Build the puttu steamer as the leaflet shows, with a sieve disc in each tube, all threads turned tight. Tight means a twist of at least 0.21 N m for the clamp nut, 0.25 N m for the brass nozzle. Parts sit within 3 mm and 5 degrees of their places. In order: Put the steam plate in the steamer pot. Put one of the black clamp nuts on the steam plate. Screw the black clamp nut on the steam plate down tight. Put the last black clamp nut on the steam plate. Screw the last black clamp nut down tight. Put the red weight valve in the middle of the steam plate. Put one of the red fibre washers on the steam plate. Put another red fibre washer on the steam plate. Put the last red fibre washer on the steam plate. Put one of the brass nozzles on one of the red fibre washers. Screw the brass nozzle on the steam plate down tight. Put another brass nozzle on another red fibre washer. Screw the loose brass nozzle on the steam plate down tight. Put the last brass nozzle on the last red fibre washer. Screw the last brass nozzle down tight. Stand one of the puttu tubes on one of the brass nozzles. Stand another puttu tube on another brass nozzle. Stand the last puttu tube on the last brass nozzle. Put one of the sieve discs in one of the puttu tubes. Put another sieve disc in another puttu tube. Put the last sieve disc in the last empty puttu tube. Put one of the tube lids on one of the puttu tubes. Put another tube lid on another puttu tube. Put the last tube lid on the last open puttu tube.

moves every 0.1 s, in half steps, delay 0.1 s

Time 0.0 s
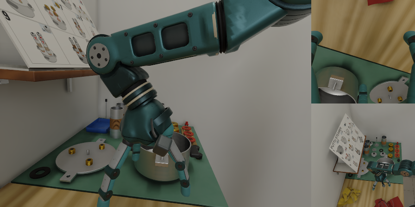C514 R497557316500600500403500524148t500416653i573542653m427542653e538474300

hold
R496500496497492503500t500506500i495497500m505497500
R489502488495478507500t500512500i490494500m510494500
R485504481494466508500i490494500m510494500
R485504478493462510500t500509500i491495500m509495500
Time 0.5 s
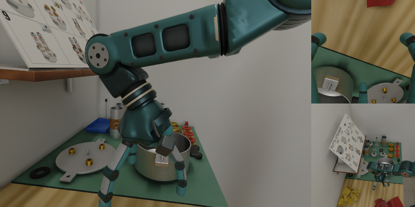C514 R495557314497600497401497511131t500426653i564537653m436537653e539476298

R487502477493462510500t500506500i491495500m509495500
R490500477493460510500t500505500i491495500m509495500
R491498476494460508500t500505500i491495500m509495500
R494498476494462505500t500507500i491495500m509495500
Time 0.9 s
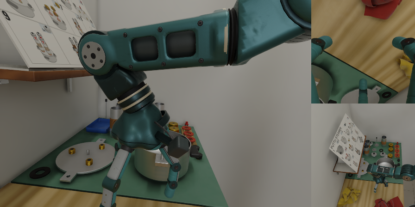C514 R493557309492599490402490483111t500433653i554531653m446531653e542481295

R496498471494462505500t500508500i490495500m510495500
R497498470494460505500t500508500i490494500m510494500
R503498470496460504500t500508500i490494500m510494500
R503494470497460503500t500508500i490494500m510494500
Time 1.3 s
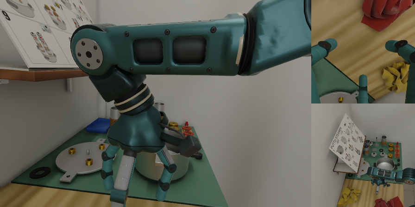C514 R492557303492598484411486457087t500443653i543525653m457525653e544486290

R506494468497460503500t500508500i491495500m509495500
R506494468497460503500t500508500i495497500m505497500
R508492468497460503500t500511500i496498500m504498500
R511490468497460500500t500508500i499499500m501499500
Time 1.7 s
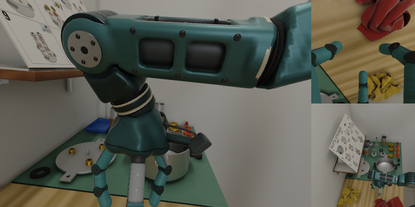C514 R494555297496598480427483434068t500453653i535520653m465520653e548490286

R514490465497460500500t500508498i487493496m513493496
R513490464500460500500t500502500i499499500m501499500
R516490464500462500500t500506499i495497499m505497499
R516488464500460500500t500502500i505503501m495503501
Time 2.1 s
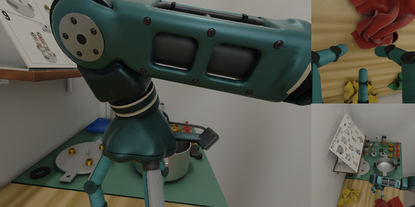C514 R497553289502598479449483416055t500460652i530517652m470517652e552494281

R517488463500460500500t500501500
R519488461501460499500
R520486457501460499500
R520486457501460499500
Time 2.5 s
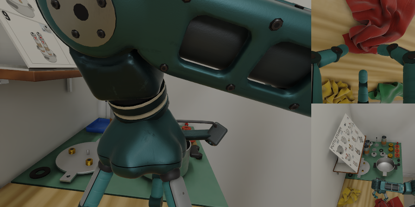C514 R501551281508598481475484405059t500462652i532519652m468519652e557498276

R522484456501460499500
R523484454504460499500
R516488464503470500500
R508494482
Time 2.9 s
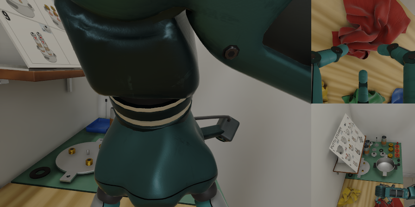C514 R505548274513598486499486401059t500462652i533519652m467519652e561500272

hold
hold
R501500499499498499500
R509494478500484500500
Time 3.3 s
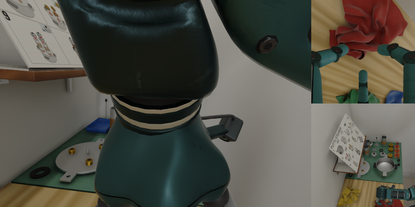C514 R505547272514598486502486401059t500461652i533519652m467519652e562501271

R517486457501470501500
R524482443504462502500
R525480439503460503500
R527480435503460503500
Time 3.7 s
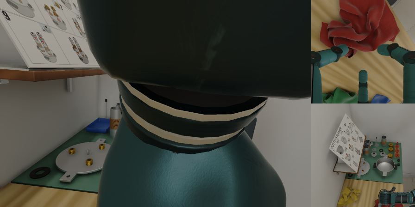C514 R510544262515599492526488404059t500461652i533519652m467519652e567503266

R527482432501460504500
R527482429501460504500
R529482425498460504500
R530480421497460506500
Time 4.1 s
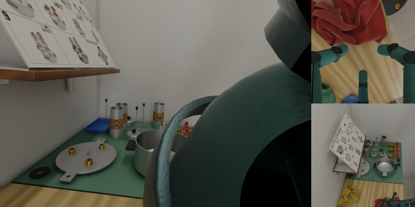C514 R515540248513599497553490415059t500461652i533519652m467519652e573504261

R533480418497460506500
R538482417497460506500
R539482415497460506500
R541482414497462506500
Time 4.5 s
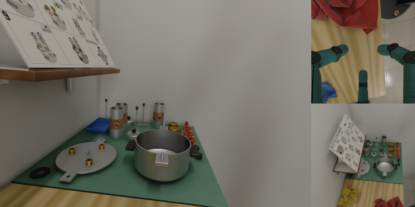C514 R522537233510599499572492432059t500461652i533519652m467519652e577505257

R543480414494462505500
R549480414494460505500
R552482417496460504500
R552482420497460503500
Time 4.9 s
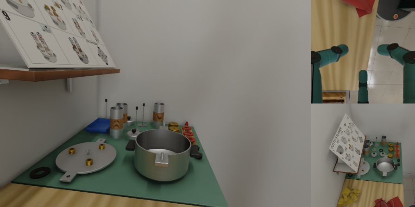C514 R532532213506600499590494458059t500461652i533519652m467519652e583505251

R553480424497460503500
R555480427497460503500
R558480433498462504500
R556480437498462504500
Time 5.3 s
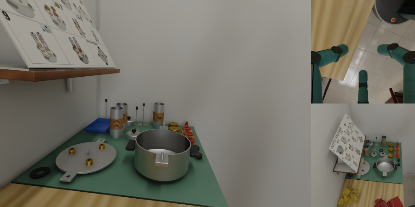C514 R544528198504600499599496485059t500461652i533519652m467519652e587504245

R556480443500462506500
R549482453501466504500
R540486463501472504500
R522492480499484501500
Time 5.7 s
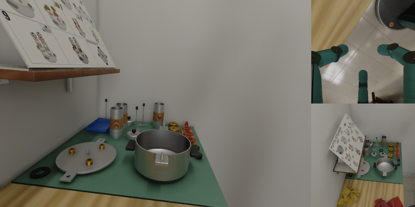C514 R554525188500600500600500509059t500461652i533519652m467519652e591503241

R507496493500494500500
hold
hold
hold
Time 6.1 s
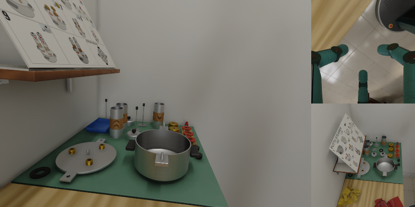C514 R555524187500600501599500512059t500461652i533519652m467519652e591503240

B500500497
B500500491
R500500500 B500500483
B500500475
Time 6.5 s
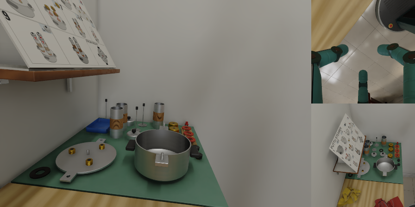C514 R553524188500600501600500509059t500461652i533519652m467519652e591503241

R499500501 B500500469
B500500462
B500500456
B500500450
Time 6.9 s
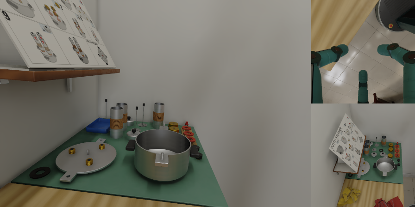C514 R544524196500600501600500499059t500461652i533519652m467519652e588503245

B500500445
R499500502 B500500439
B500500433
B500500429
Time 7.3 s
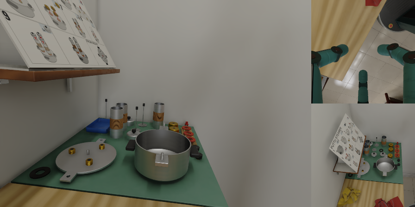C514 R533524211500600501598500482059t500461652i533519652m467519652e584503251

B500500425
B500500421
B500500417
B500500415
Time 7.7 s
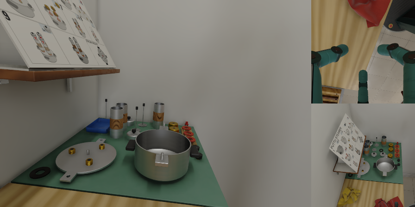C514 R522524233500600500592500461059t500461652i533519652m467519652e580503261

B500500414
B500500411
B500500410
B500500409
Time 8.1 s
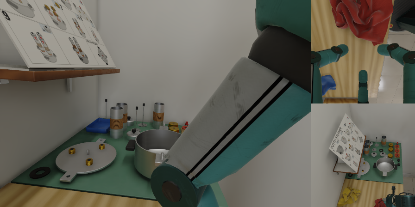C514 R515524260500600500579500439059t500461652i533519652m467519652e579503272

B500500410
B500500411
B500500412
B500500413
